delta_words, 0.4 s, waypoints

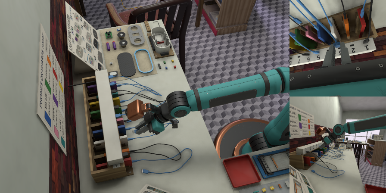R -49 958 527, -71 70 -10, 14 0 -99, 15. Camera 1964, -2 81 59, 100 3 0

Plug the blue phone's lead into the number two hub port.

R left 41 down 12 near 47 ccw 5 tipleft 1 close 15
